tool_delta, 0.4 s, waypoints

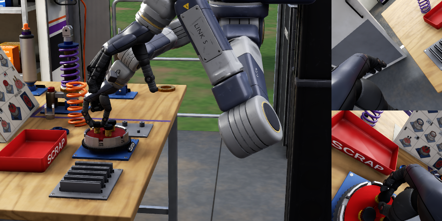R -211 517 1594, 0 100 0, -97 0 26, 16, tips 15 32 123, 24 63 125, 6 63 124, -10 40 63, -21 39 57. L -86 275 1088, 0 100 0, 99 0 -15, 96, tips 15 12 123, 21 -106 124, 4 -106 125, -13 -107 122, -28 -104 102. Base. Camera 603, 0 29 96, 100 1 0

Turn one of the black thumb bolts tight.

R501502499499500569484t503527489i498486495m500486494r500500496l500500498 L500500500500500500500 B500500500
